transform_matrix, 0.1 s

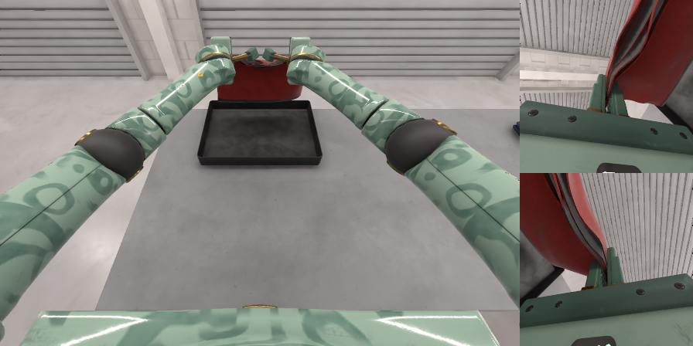R 801 -104 1069, 94 1 -34, 34 1 94, 5. L 798 99 1071, 94 0 -34, -34 0 -94, 5. Base. Head 0 54. Camera 135 0 1376, 58 0 -81, 0 -100 0
right matrix: -0.011 0.339 0.941 0.801 1.000 0.008 0.009 -0.104 -0.004 0.941 -0.339 1.069; gripper: 0.005
left matrix: -0.004 -0.338 0.941 0.798 -1.000 0.002 -0.004 0.099 -0.001 -0.941 -0.338 1.071; gripper: 0.005
base: 0.000 0.000 0.000
head: -0.001 0.948

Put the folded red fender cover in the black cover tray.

right matrix: -0.011 0.338 0.941 0.801 1.000 0.008 0.009 -0.103 -0.005 0.941 -0.338 1.054; gripper: 0.000
left matrix: -0.004 -0.337 0.941 0.799 -1.000 0.002 -0.004 0.099 -0.001 -0.941 -0.337 1.056; gripper: 0.000
head: 0.001 0.948
